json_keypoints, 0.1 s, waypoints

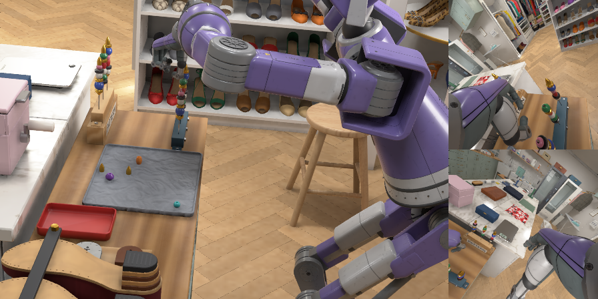R 517 -324 420, 0 0 -100, 100 0 0, 96, tips 15 -12 123, 21 106 124, 4 106 125, -13 107 122. L 537 -103 171, 2 -2 -100, -72 69 -3, 8, tips 17 -31 107, 18 -63 108, 7 -44 73, -10 -40 65. Base. Camera 343 1640 879, 2 -89 -46, -99 -7 9
{"right": {"points": [516.6, -323.8, 540.2, 458.7, -323.8, 420.1, 574.7, -323.8, 420.3], "thumb": [14.9, -12.0, 123.1], "index": [21.1, 105.6, 124.2], "middle": [3.9, 106.3, 125.3], "ring": [-12.5, 106.7, 121.6]}, "left": {"points": [534.6, -101.3, 291.3, 527.2, -93.9, 170.9, 547.5, -113.1, 171.8], "thumb": [17.1, -30.6, 106.8], "index": [18.1, -63.3, 107.7], "middle": [6.5, -43.8, 73.3], "ring": [-9.9, -40.3, 65.3]}, "base": [0.0, 0.0, 0.000]}

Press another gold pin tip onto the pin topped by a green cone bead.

{"right": {"points": [516.9, -323.1, 540.6, 459.0, -323.2, 420.6, 575.0, -323.2, 420.7]}, "left": {"points": [553.6, -35.5, 256.0, 545.9, -27.7, 135.7, 566.5, -47.3, 136.5], "thumb": [17.2, -29.9, 106.8], "index": [18.3, -64.4, 108.4], "middle": [6.5, -43.9, 73.4], "ring": [-9.9, -40.4, 65.1]}, "base": [0.1, -0.1, 0.000]}
